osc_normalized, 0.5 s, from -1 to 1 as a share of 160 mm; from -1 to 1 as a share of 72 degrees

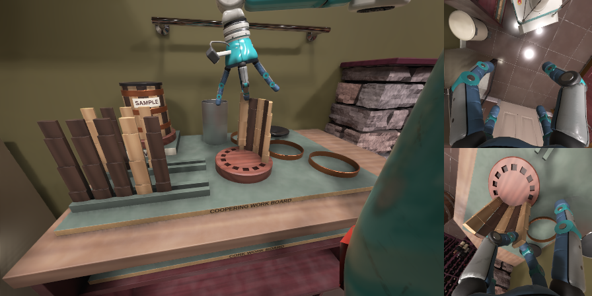R 392 -423 205, -15 -17 -97, 67 -74 3, 2, tips 0 -8 122, 78 0 121, 0 7 122, -81 0 120. L 314 359 281, 1 -1 -100, -89 -46 0, 102, tips 0 58 123, 58 0 123, 0 -58 123, -58 0 123. Base. Head -46 26. Camera 140 -66 255, 62 -65 -43, -72 -69 0

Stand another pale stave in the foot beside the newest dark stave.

[0.003, 0.001, -0.049, 0.000, 0.000, 0.000, 1.00, 0.000, 0.000, 0.000, 0.000, 0.000, 0.000, 0.000, 0.000, 0.000, 0.000, 0.000, 0.000, 0.000, 0.000, 0.000, 0.000, 0.000, 0.000, -0.62, 0.000, 0.000, 0.000, 0.000, 0.000, 0.000, 0.000, 0.000, 0.000, 0.000, 0.000, 0.000, 0.000, 0.000, 0.000, 0.000, 0.000]
